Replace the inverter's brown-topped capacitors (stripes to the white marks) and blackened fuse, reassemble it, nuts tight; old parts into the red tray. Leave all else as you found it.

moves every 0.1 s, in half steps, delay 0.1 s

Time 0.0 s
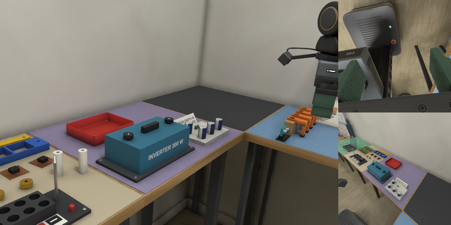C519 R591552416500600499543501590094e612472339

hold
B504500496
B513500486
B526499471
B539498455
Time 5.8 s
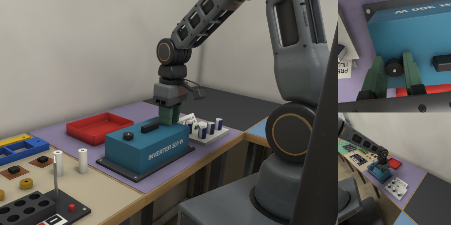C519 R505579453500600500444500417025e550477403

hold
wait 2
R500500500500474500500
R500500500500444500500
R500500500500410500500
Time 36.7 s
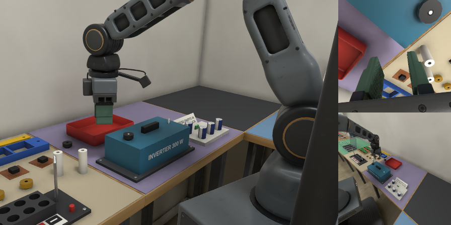C519 R467571427500600500521500402037e535481398

R561536469500548500500
R533540484499528498500
R513530494499512498463
R503516498
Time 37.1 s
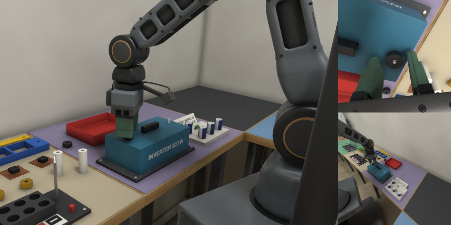C519 R480577420500600500485500401037e544477394

R500506500
hold
hold
hold
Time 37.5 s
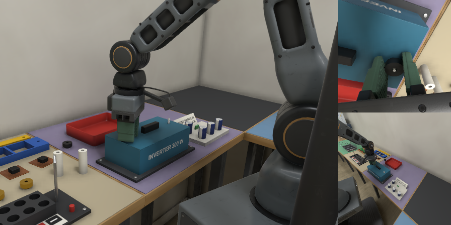C519 R481579420500600500483500401025e543477394

hold
hold
R499500498500472500500
R499500498500440500500
R499500498500410500500
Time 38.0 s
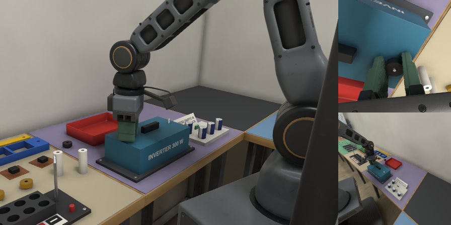C519 R481579420500600500496500400023e543477394

R499500498500390500500
R500500500500378500500
R500500500500376500500
R500500500500378500500
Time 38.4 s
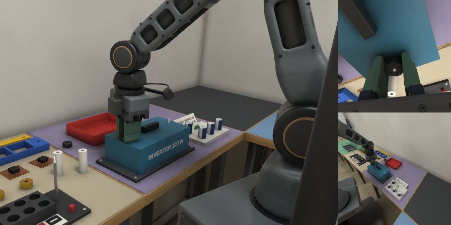C519 R481579420500600500569500427023e543477394

R500500500502378499500
R498500501501378497500
R498500501501378497500
R498500501499376498500
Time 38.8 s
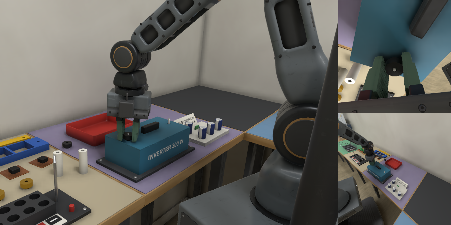C519 R481579420500600500600500496023e543477394

R497500499500376500500
R497500499502376499500
R497500499502376499500
R497500499502378499500
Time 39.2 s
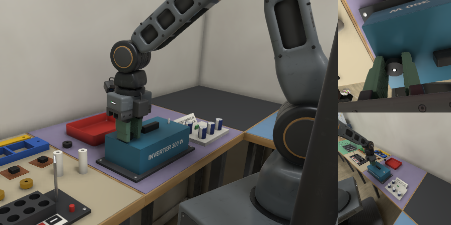C519 R481579420500600500557500582023e543477394

R497500499500378500500
R497500499500376500500
R497500499500376500500
R497500499502378499500
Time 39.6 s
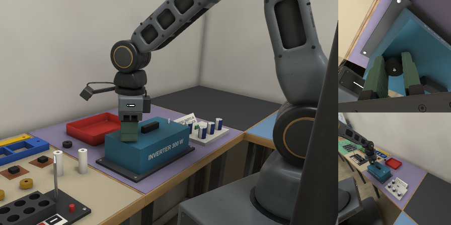C519 R481579420500600500483500599023e543477394

R497500499502378499500
R497500499500376500500
R496500498500376500500
R496500498500378500500
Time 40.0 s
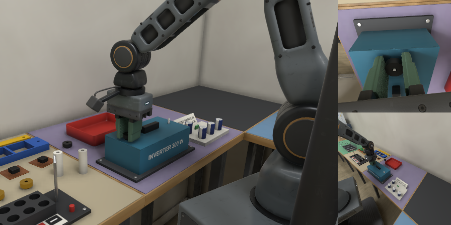C519 R481579420500600500408500539023e543477394

R498500497500378500500
R499500498502378499500
R499500498502380499510
R499500498502398499509
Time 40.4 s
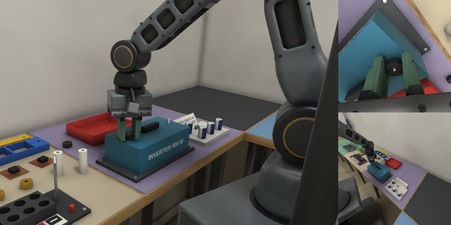C519 R481579420499600500407499463023e543477394

R499500498501424497500
R499500498501458497500
R500500500500484500500
hold
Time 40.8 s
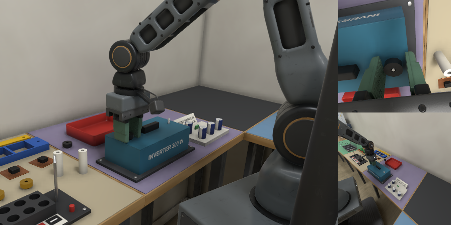C519 R481579420500600500442500418032e543477394

hold
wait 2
R500500500500528500500
R500500500500558500500
R500500500500590500500
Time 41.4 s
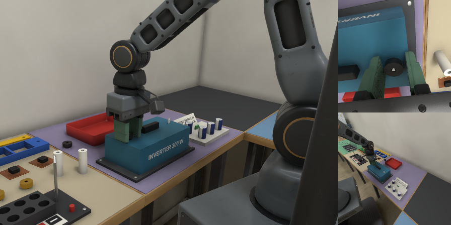C519 R481579420500600500437500422032e543477394

R500500500500610500500
R500500500500620500500
R500500500500622500500
R500500500501624502500
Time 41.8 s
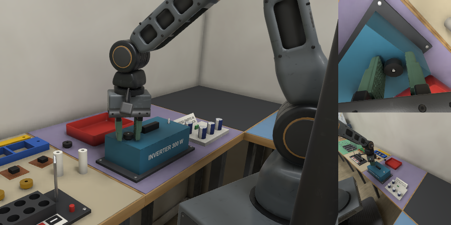C519 R481579420500600500401500485032e543477394

R500500500501622502500
R500500500498624501500
R500500500498622501500
R501500502500622500500
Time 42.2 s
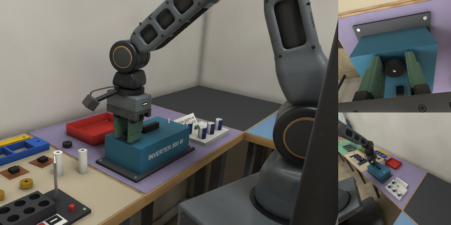C519 R481579420500600500426500568032e543477394

R500500500500622500500
R500500500500622500500
R500500500500622500500
R500500500501622502500
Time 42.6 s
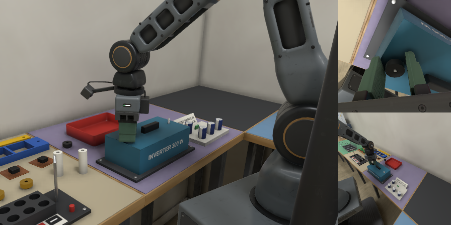C519 R481579420500600500506500600032e543477394

R500500500499622503500
R500500500499622503500
R500500500498624501500
R500500500500622500500
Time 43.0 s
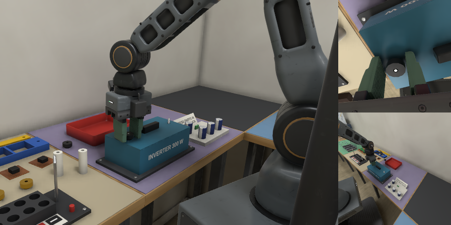C519 R481579420500600500575500567032e543477394

R500500500500622500500
R500500500500622500500
R500500500498624501500
R500498500498622501500
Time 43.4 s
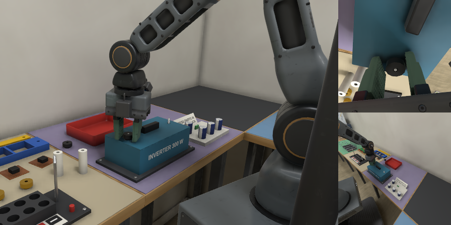C519 R480579420500600500596500473032e543477394

R501498502501624502500
R500500500501624502500
R502500499500620500482
R500500500500602500500
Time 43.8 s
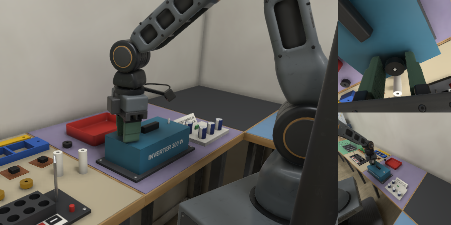C519 R481579420500600500540500408032e543477394

R500500500500570500500
R500500500500514500500
R500500500500460500500
R500500500500416500500
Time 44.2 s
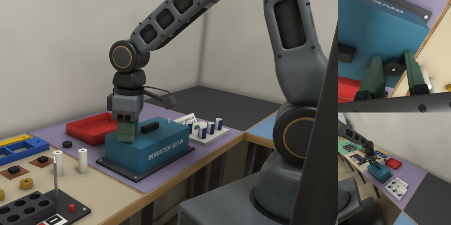C519 R481579420500600500492500400026e543477394

R500500500500390500500
R500500500500378500500
R500500500500376500500
R500500500500376500500
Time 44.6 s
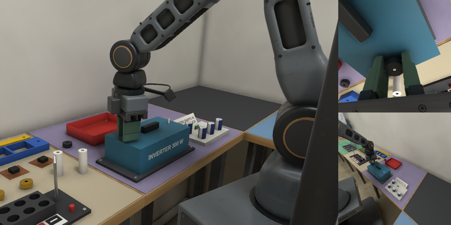C519 R481579420500600500560500420023e543477394

R500500500502378499500
R498500501502378499500
R498500501502378499500
R498500501502378499500
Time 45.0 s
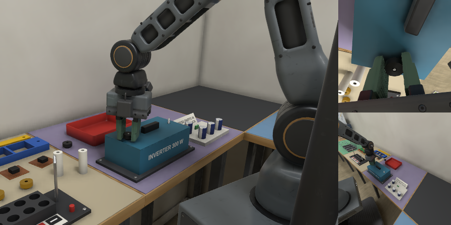C519 R481579420499600500600501496023e543477394

R498500501502378499500
R498500501502376499500
R497500499502376499500
R496500500503376498500
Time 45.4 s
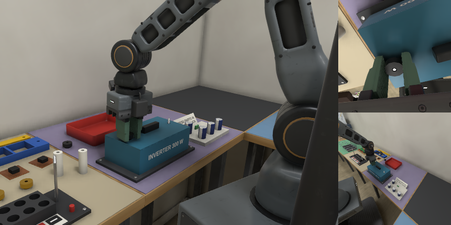C519 R481578420499600499574501567023e544477394

R496500500503376498500
R496500500502378499500
R497500499501378502500
R497500499501376502500
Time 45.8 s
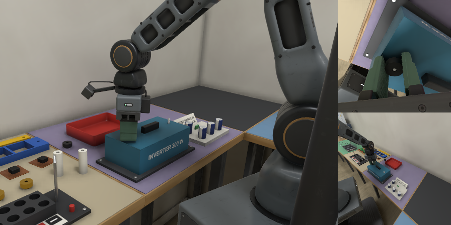C519 R481578420500600499494501600023e543477394

R496500498500376500500
R496500498500376500500
R496500498500378500500
R496500498500376500500
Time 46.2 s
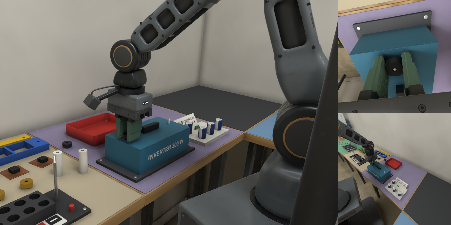C519 R481578420500600500419501559023e543477394

R498500497500376500500
R498500497500376500500
R498500497500380500510
R499500498500400500509
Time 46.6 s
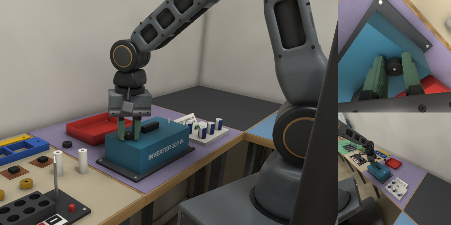C519 R481578420500600500404500474023e543477394

R499500498500424500500
R499500498500456500500
hold
hold
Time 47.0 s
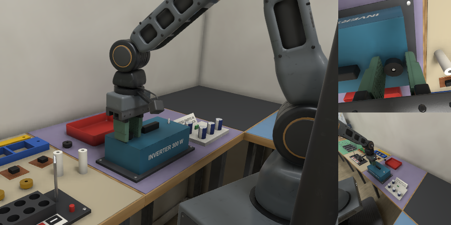C519 R481578420500600500441500419032e543477394

hold
hold
hold
R500500500500526500500
R500500500500558500500
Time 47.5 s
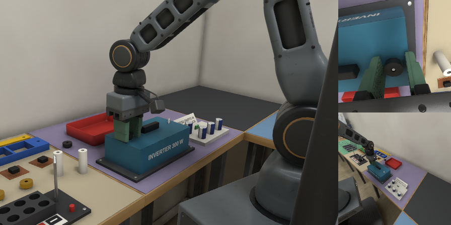C519 R481578420500600500442500419032e543477394

R500500500501590502500
R500500500501608502500
R502500499500620500500
R500500500500624500500
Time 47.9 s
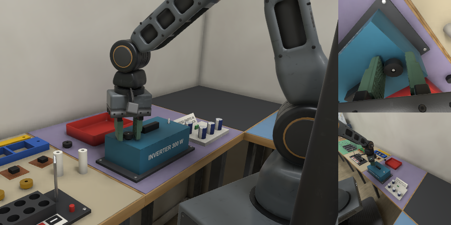C519 R481578420499600500403500474032e543477394

R500500500500624500500
R500500500498624501500
R501500502498622501500
R501500502500622500500
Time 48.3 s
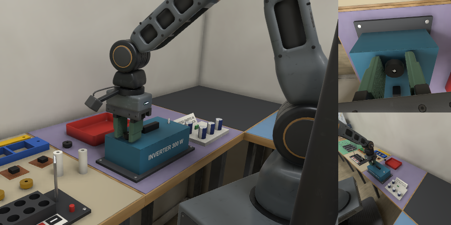C519 R481578420500600500419500559032e543477394

R500500500500624500500
R499500498500622500500
R500500500500624500500
R500500500500624500500
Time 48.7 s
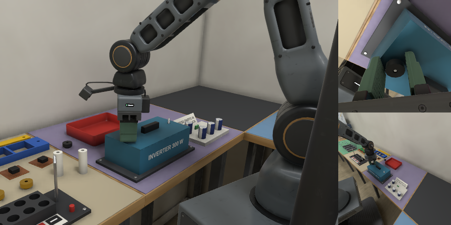C519 R481578420500600500495500600032e543477394

R500500500501624502500
R500498500499622503500
R500498500499622503500
R501500502500622500500
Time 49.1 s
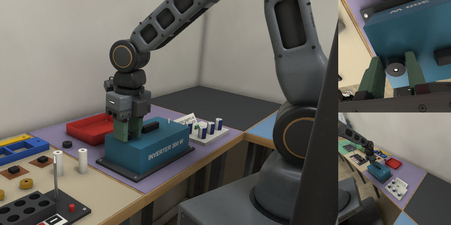C519 R481578420500600500575500566032e543477394

R500500500500622500500
R500500500498622501500
R500500500498624501500
R500500500500622500500
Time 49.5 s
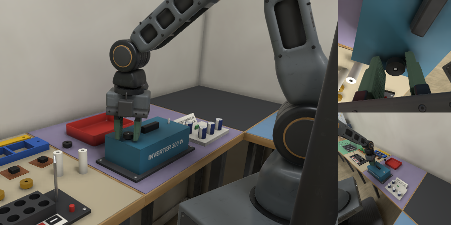C519 R481578420500600500599500484032e543477394

R500500500500622500500
R500500500501624502500
R500500500501622502500
R500500500500620500482
